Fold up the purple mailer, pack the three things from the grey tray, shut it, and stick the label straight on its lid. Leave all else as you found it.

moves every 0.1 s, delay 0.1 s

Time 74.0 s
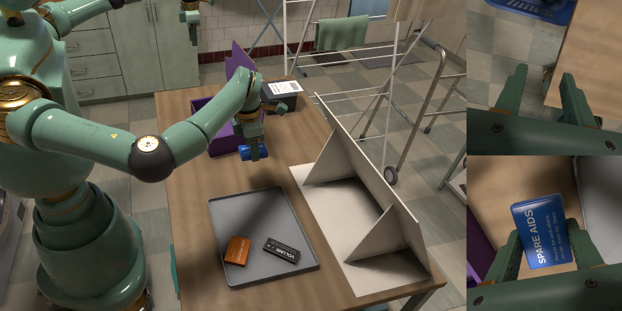C543 R514657426512599503528500404049e462609368 L464640565500600500526500403038e393598574

R474499553
R473499559
R474499560
R475499560
R475499560
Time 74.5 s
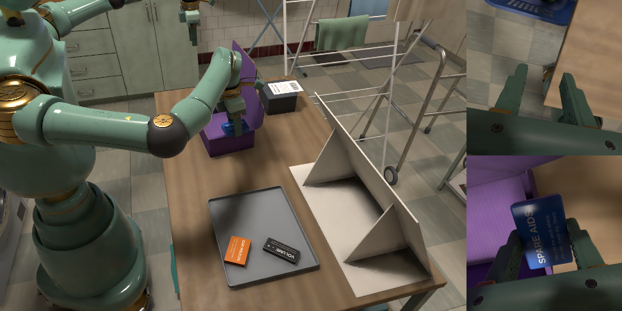C543 R503657453512599503532499405049e466608383 L464640565500600500526501403038e393598574

R475499560
R476499560501500500500
R478504558
R481510554
R488521541
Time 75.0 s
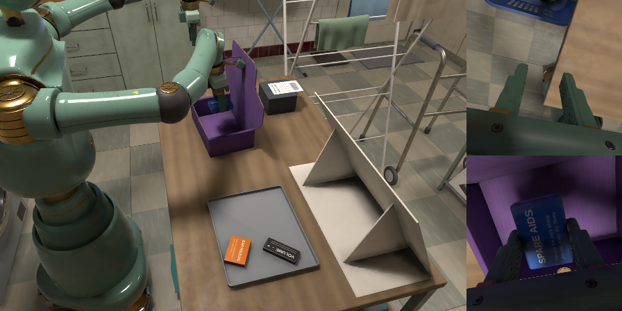C543 R490659487511599503532500405049e464607416 L464640565500600500526501403038e393598574

R494531525
R500539512
R503541504
R502534500
R501523499
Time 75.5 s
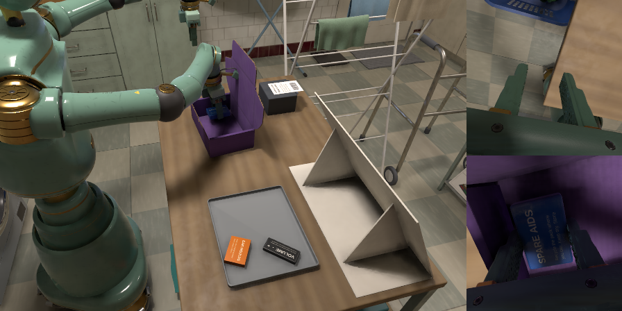C543 R489676494511599504532500405049e459616424 L464640565500600500526500403038e393598574

R501511498
hold
R500500499
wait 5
R500499499
hold
hold
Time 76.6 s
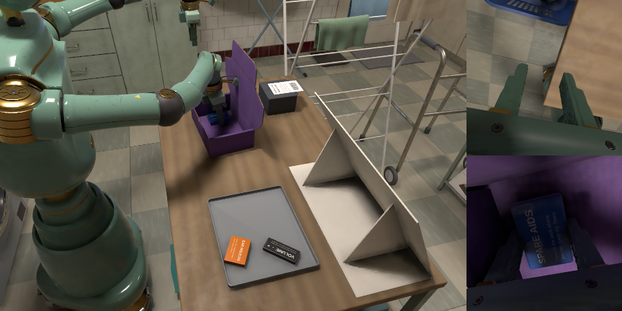C543 R490680494512599504532500405049e459619424 L464640565500600500526500403038e393598574

hold
R499500500500499500514
R499500500500499500508
R499500500500500500500
hold
R500488499
